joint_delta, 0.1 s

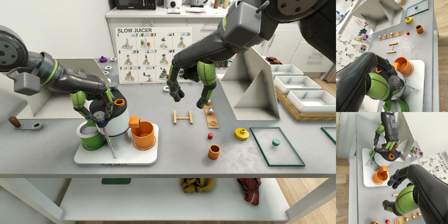R joints 100 36 -60 113 96 -86 27, 386 -45 1128, 0 -1 -100, 57 82 -1, 35, tips 15 22 125, 24 72 126, 7 72 125, -10 40 66, -22 39 60. L joints 128 61 -114 115 113 -55 -5, 430 183 1040, 0 0 -100, -58 81 0, 17, tips 22 -31 124, 23 -63 125, 7 -64 125, -10 -43 56, -22 -41 51. Torso joints 360. Base. Head 0 41. Camera 106 0 1337, 75 0 -66, 0 -100 0

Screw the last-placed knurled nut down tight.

R500500500500500500500501t500500500i500500500m500500500r500500500l500500500 L490500508490519493462485t488465482i498517494m499518492r500500500l501500500 B500500500 E500500
